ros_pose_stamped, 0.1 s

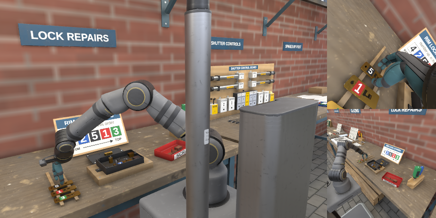R 504 353 916, 0 0 -100, 100 3 0, 37, tips 12 15 104, 20 64 105, 6 64 105. Base. Camera -392 490 1352, 79 -58 -20, -59 -81 -3
pose: {position: {x: 0.5038, y: 0.3526, z: 0.9158}, orientation: {x: -0.697, y: -0.718, z: -0.002, w: 0.000}}
gripper: {position: 0.0370}
thumb: {thumb_x: 0.0123, thumb_y: 0.0146, thumb_z: 0.1041}
index: {index_x: 0.0199, index_y: 0.0642, index_z: 0.1053}
middle: {middle_x: 0.0057, middle_y: 0.0642, middle_z: 0.1051}
base: {forward: 0.0000, left: 0.0000, turn_left: 0.000}

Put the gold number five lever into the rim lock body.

pose: {position: {x: 0.5034, y: 0.3526, z: 0.8961}, orientation: {x: -0.694, y: -0.720, z: 0.001, w: 0.003}}
gripper: {position: 0.0273}
thumb: {thumb_x: 0.0123, thumb_y: 0.0196, thumb_z: 0.1041}
index: {index_x: 0.0199, index_y: 0.0592, index_z: 0.1053}
middle: {middle_x: 0.0057, middle_y: 0.0592, middle_z: 0.1051}
base: {forward: 0.0000, left: -0.0001, turn_left: 0.000}
